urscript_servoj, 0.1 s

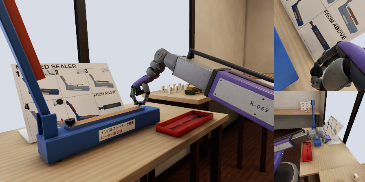R joints 3 112 138 21 -81 -34, 710 38 73, 0 0 -100, 84 54 0, 19, tips 15 31 121, 23 66 123, 6 65 122, -8 29 71, -16 30 62. Torso joints 346. Base. Camera 111 574 236, 75 -65 -13, -66 -75 -4
servoj([0.0605, 1.9489, 0.138, 0.3669, -1.4113, -0.5927])
rq_move(203)
set_thumb([0.015, 0.031, 0.121])
set_index([0.023, 0.066, 0.123])
set_middle([0.006, 0.065, 0.122])
set_ring([-0.008, 0.029, 0.071])
set_little([-0.016, 0.030, 0.062])
set_torso([0.346])
set_base([0.000, 0.000, 0.0000])

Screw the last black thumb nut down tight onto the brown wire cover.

servoj([0.0418, 2.0044, 0.142, 0.4334, -1.5154, -0.6938])
rq_move(244)
set_thumb([0.017, 0.049, 0.114])
set_index([0.022, 0.055, 0.120])
set_middle([0.006, 0.056, 0.119])
set_ring([-0.008, 0.028, 0.067])
set_little([-0.016, 0.031, 0.058])
